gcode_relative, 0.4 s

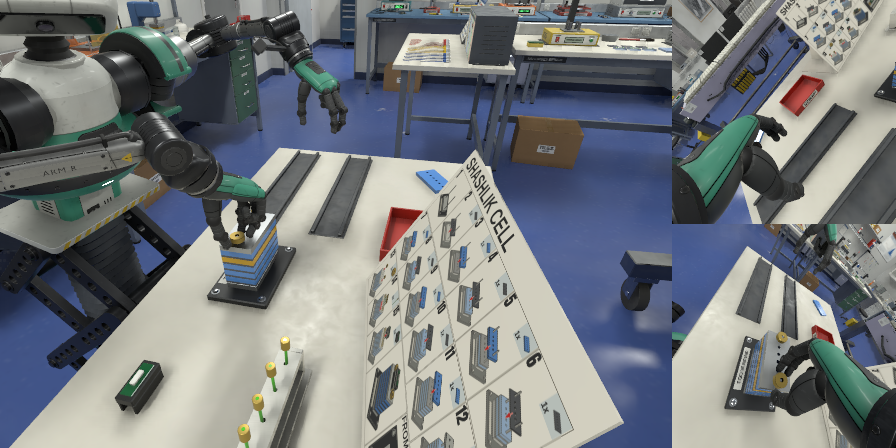R 428 -67 122, 0 -1 -100, 19 98 -1, 28, tips 15 25 125, 24 68 125, 6 69 125, -10 41 63, -22 40 56. L 413 322 183, 1 -1 -100, -98 20 -1, 77, tips 15 -1 124, 24 -93 126, 6 -93 125, -10 -40 66, -21 -39 60. Base. Camera 776 -516 496, -30 78 -54, 93 36 0

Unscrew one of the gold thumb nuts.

T1 G91 G1 X-1.0 Y1.1 Z0.2 A0.1 B0.2 C-37.1 S28.7
T1 M100 (index) -1.0 0.9 0.0
T1 M100 (ring) 0.1 0.1 1.0
T1 M100 (little) 0.2 0.1 1.4
T2 G91 G1 X0.0 Y0.0 Z0.0 A0.0 B0.0 C0.0 S77.1
